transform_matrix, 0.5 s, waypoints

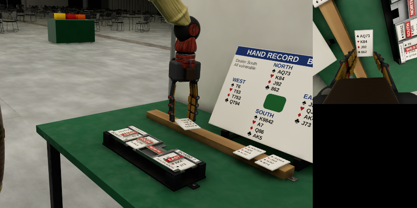R 711 -204 950, -1 -2 -100, -94 33 0, 56. Base. Camera -21 -907 1290, 63 72 -29, 76 -65 4
matrix: -0.328 -0.945 -0.007 0.711 -0.944 0.328 -0.018 -0.204 0.020 0.000 -1.000 0.950; gripper: 0.056
base: 0.000 0.000 0.000

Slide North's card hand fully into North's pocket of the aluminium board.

matrix: -0.886 -0.463 -0.009 0.694 -0.463 0.886 -0.003 -0.258 0.010 0.001 -1.000 0.947; gripper: 0.050
